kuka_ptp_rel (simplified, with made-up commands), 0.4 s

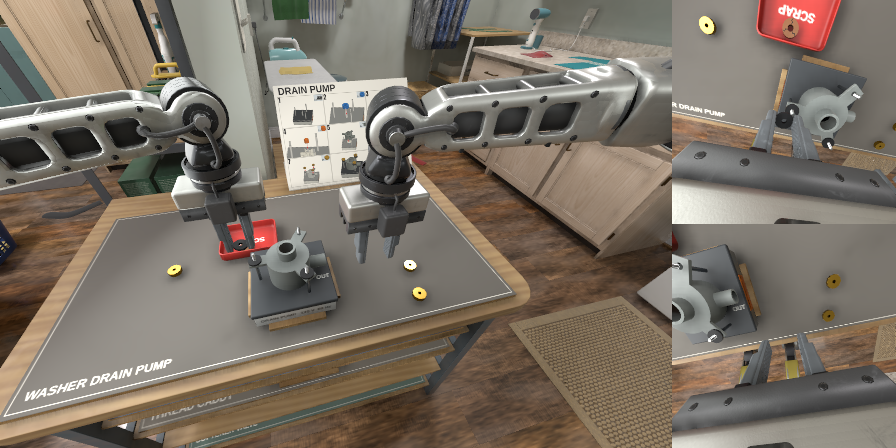R joints 105 39 -103 114 -81 82 -111, 388 -127 153, 0 0 -100, 8 -100 0, 37. L joints 94 29 -91 96 -85 91 -108, 446 90 157, -1 0 -100, 8 -100 -1, 23. Torso joints 367. Base. Camera 122 -15 467, 73 -13 -67, -18 -98 0

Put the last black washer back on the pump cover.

R: PTP_REL {A1 -4.18, A2 14.40, A3 -4.32, A4 4.69, A5 -7.85, A6 -3.07, A7 -8.81}
R: GRIP(37.0)
L: PTP_REL {A1 -0.57, A2 -17.00, A3 -0.21, A4 -21.31, A5 -0.28, A6 -0.15, A7 -4.32}
L: GRIP(18.0)
SET_torso({t1 2.1})
